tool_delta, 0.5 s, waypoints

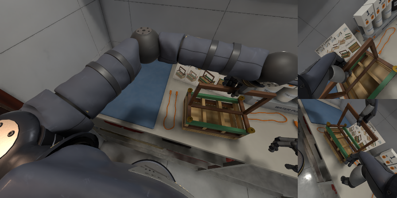R 457 438 60, 0 100 -1, -27 1 96, 40, tips 15 20 124, 24 75 125, 6 74 125, -10 40 66, -22 39 59. L 339 366 281, 0 100 -1, -47 -1 -88, 0, tips 17 -42 122, 18 -59 125, 3 -51 124, -12 -54 121, -27 -52 108. Base. Head 25 55. Camera 640, 0 82 57, 100 0 0

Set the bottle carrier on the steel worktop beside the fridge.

R502499499500500501501t500500500m499500500r500500500l500500500 L429515450501499500500t500472486i502520491m501508496r500504499l500500500 B500500500 E501499
